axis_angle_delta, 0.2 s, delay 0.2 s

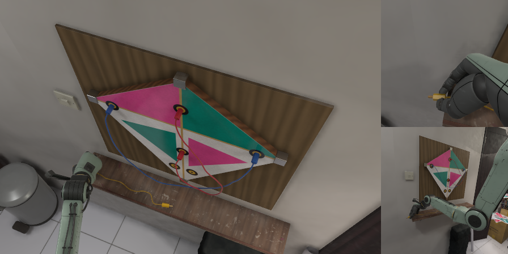R 652 218 856, 11 49 -86, 98 -21 0, 0, tips 19 44 148, 23 70 150, 8 52 83, -13 49 73. Camera 204 -341 2106, 50 14 -85, 26 -96 0

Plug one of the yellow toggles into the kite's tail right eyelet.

position: -2.2 0.8 7.6; rotation: -0.53 -0.66 -0.53 6.4; gripper: 0.0; thumb: 0.4 2.2 -0.8; index: 0.2 -2.1 -0.9; middle: 0.0 0.1 -0.5; ring: 0.0 0.2 -0.4
